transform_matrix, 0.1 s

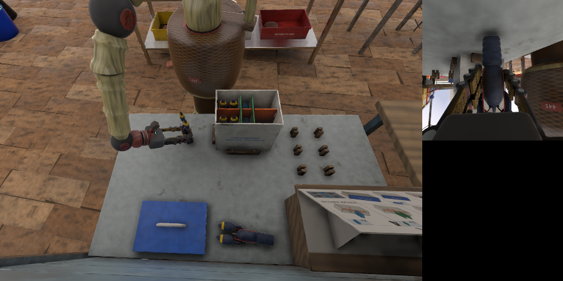R 449 35 54, -62 61 -49, -70 -72 0, 43. Base. Camera 838 325 821, -44 -18 -88, -32 95 -4
matrix: 0.358 -0.695 -0.623 0.449 -0.342 -0.719 0.605 0.035 -0.869 -0.004 -0.495 0.054; gripper: 0.043
base: 0.000 0.000 0.000

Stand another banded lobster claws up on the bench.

matrix: 0.356 -0.696 -0.623 0.449 -0.341 -0.718 0.607 0.035 -0.870 -0.003 -0.493 0.050; gripper: 0.034
